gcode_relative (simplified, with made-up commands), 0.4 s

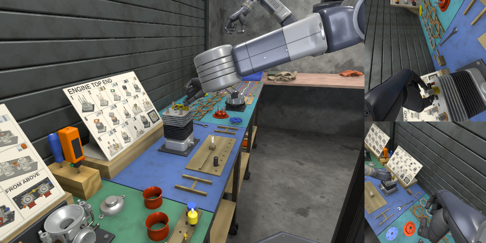R 455 -442 467, -6 17 -98, 94 34 0, 12, tips 17 28 106, 18 66 108, 7 44 74, -10 41 66, -21 39 59. L 577 -56 204, 68 38 -62, -49 87 0, 8, tips 18 -30 125, 15 -63 126, 6 -44 75, -10 -40 66, -22 -39 59. Base. Camera 232 735 457, 39 -84 -37, -91 -41 -4

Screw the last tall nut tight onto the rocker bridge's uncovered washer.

T1 G91 G1 X1.2 Y-0.6 Z-0.6 A0.0 B0.0 C0.0 S12.6
T2 G91 G1 X-7.9 Y-3.1 Z-4.2 A6.1 B-11.3 C3.6 S7.6
T2 M100 (thumb) -0.2 0.1 0.3
M100 (base) 1.1 0.5 0.1
